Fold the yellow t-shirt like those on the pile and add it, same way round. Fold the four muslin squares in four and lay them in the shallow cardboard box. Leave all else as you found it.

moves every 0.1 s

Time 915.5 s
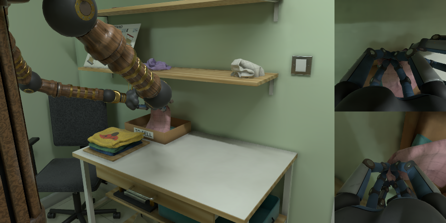C515 R489604669533546582416554503006t500487675i510501673m501512674r490497673e488553509 L472603682586526543546424455004t500512674i511503673m498488675r488499675e328551596

R512499512507500494500 L511498512499498501500
R510499510506500495500 L510499510
R508498507505500497500 L508498508500499501500
R505498504504500498500 L505498505
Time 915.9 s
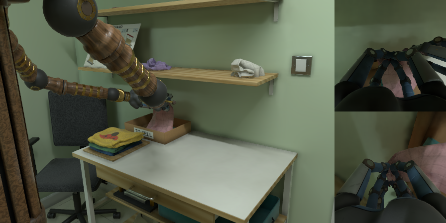C515 R493604674535538586419558508006t500487675i510501673m501512674r490497673e483552512 L476603687585528544547424456004t500512674i511503673m498488675r488499675e335548598

R503498501
R501498499501500499500 L500499499
hold
hold
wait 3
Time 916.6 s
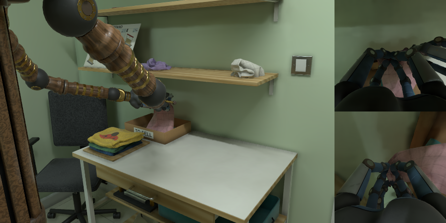C515 R493604675536536586420559509006t500487675i510501673m501512674r490497673e482552513 L476603688585528544548424456004t500512674i511503673m498488675r488499675e336548599

hold
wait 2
R496498492 L496498494
R492498486501499499500 L491497488501499500500
R487497481502498499500 L485495481502498500500
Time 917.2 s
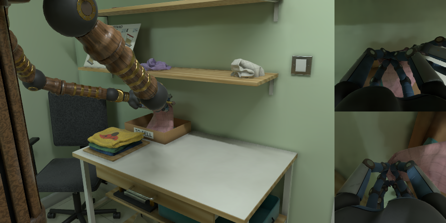C515 R491603671535535587420560508006t500487675i510501673m501512674r490497673e484554510 L474603685585527545548424456004t500512674i511503673m498488675r488499675e332549598

R483495477503497499500 L482494477503498499500
R482494475 L481494476503499499500
R482494475501499499500 L481493476503499498500
R482493476e505512483 L482492477503500498500
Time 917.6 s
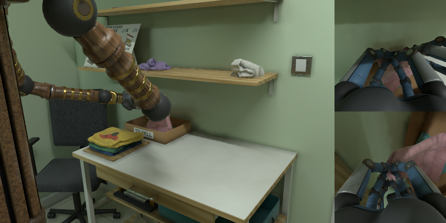C515 R483601660533533588421560508006t500487675i510501673m501512674r490497673e486562499 L465600674584524548548425454004t500512674i511503673m498488674r488499675e320553591

R483492476 L482491477503500498500
R484488477499500501500 L482488478501500499500
R484485478498500502500 L483486479
R484482479498500502500 L484482480499500501500e478487501
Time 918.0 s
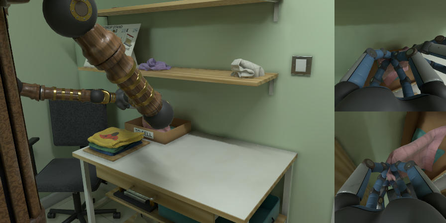C515 R475596651533535588419559506006t500487675i510501673m501512674r490497673e489567492 L458595664584523549547425453004t500512674i511503673m498488675r488499675e308554587

R485481480497500503500 L485480481498500501500e478481505
R487479481496500503500 L486478482498501502500e480474512
R488477483496500503500 L488477484498501503500e482468516
R490475484496500504500 L489475485497500503500e485462519
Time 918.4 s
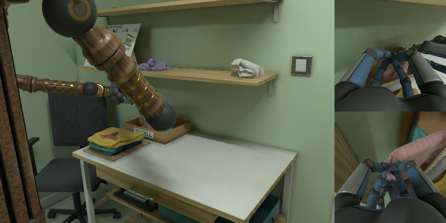C515 R469587643531542585417555503006t500487675i510501673m501512674r490497673e491568489 L452586656584527547549425456004t500512674i511503673m498488674r488499675e298544590

R491473485496500504500 L490473485496500503500e487458520
R491474485495500503500 L490473485496500503500e489457519
R491474484495500503500 L490473485496500504500e491456518
R491473483497500503500 L491472485496500504500
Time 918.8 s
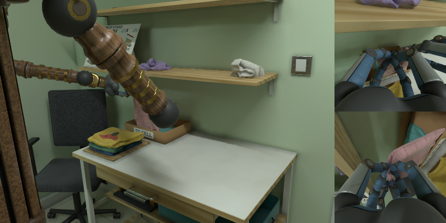C515 R465575636529549582414551499006t500487675i510501673m501512674r490497673e494565489 L447575650582534546553425461004t500512674i511503673m498488674r488499675e291526597

R491473483497500503500 L492473484495500504500
R491474482497500503500 L492474483495500504500
R492475482497499502500 L492474483495500504500
R494477481497499502500 L493475482495500504500
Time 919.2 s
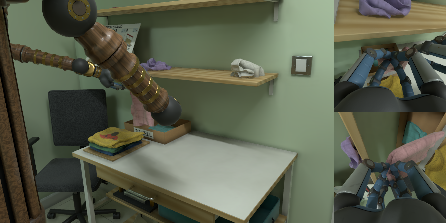C515 R461565629526554580412548497006t500487675i510501673m501512674r490497673e496564490 L444564642580542543557425467004t500512674i511503673m498488674r488499675e288506602

R495477480498500503500 L494476481496500505500
R496477477498499503500 L497476478496500505500e505457509
R499477475498498503500 L499475475495499505500e508459508
R502478473498498504500e504497497 L501477473495499505500e513458509
